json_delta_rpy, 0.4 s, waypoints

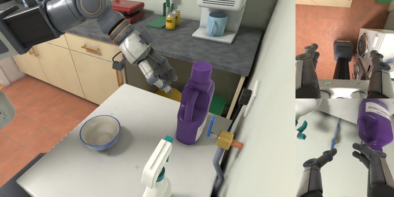R 334 -743 296, 10 -72 -69, 93 31 -19, 38, tips 0 -28 145, 12 27 146, -12 27 146. L 581 -15 343, 0 0 -100, 0 -100 0, 126, tips 0 75 145, 12 -74 147, -12 -74 147. Camera -17 -896 574, 64 40 -65, 50 -86 -3

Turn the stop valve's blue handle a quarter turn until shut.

{"right": {"position": {"x": -28.4, "y": -70.1, "z": -16.6}, "rotation": {"roll": -11.1, "pitch": -15.0, "yaw": -21.2}, "grip": 0.32, "thumb": {"thumb_x": 0.0, "thumb_y": -0.9, "thumb_z": 0.2}, "index": {"index_x": 0.0, "index_y": 1.1, "index_z": 0.1}, "middle": {"middle_x": 0.0, "middle_y": 1.1, "middle_z": 0.1}}, "left": {"position": {"x": 0.2, "y": 0.0, "z": -0.1}}}
